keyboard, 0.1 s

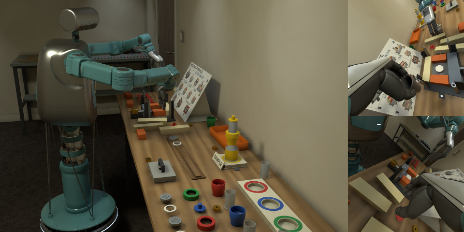R -62 569 1822, -4 100 -1, -23 0 97, 46, tips 15 16 124, 21 78 126, 4 77 125. L -104 470 2172, 0 100 0, -84 0 54, 32, tips 15 -22 125, 21 -70 125, 4 -69 125. Base. Camera 699, 0 32 95, 100 1 0

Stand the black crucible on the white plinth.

R> d8 f8 s14 l1 z10 L> f12 s19 x15
